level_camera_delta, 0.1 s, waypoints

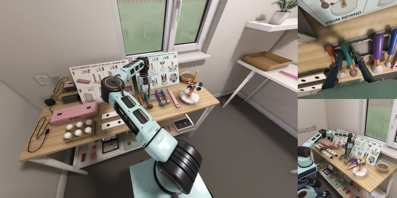R -22 589 588, 7 97 -22, 95 0 32, 35. Base. Head -18 47. Camera 623, 0 73 69, 100 0 0

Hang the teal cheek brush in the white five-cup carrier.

R500499500500500500465 B500500500 E501500
